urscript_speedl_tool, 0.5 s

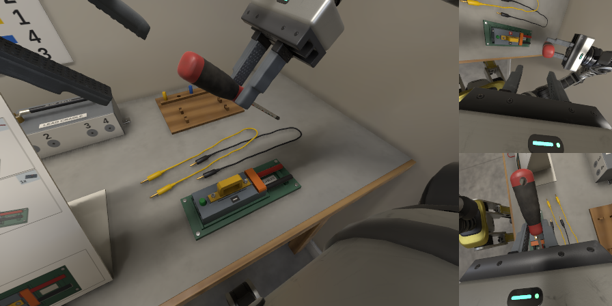R 13 139 243, -57 77 -28, -46 -1 89, 26. L -89 58 152, 63 71 32, 63 -71 32, 50. Base. Head -30 47. Camera 374, 0 73 68, 100 0 0

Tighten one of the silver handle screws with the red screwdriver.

speedl(in_tool([0.067, -0.058, 0.048, 0.01, 0.14, 0.01]), a=5) # right
rq_move(217) # right
speedl(in_tool([0.000, 0.000, 0.000, 0.00, 0.00, 0.00]), a=5) # left
rq_move(139) # left
set_base([0.000, 0.000, 0.000])
set_head([0.00, 0.00])
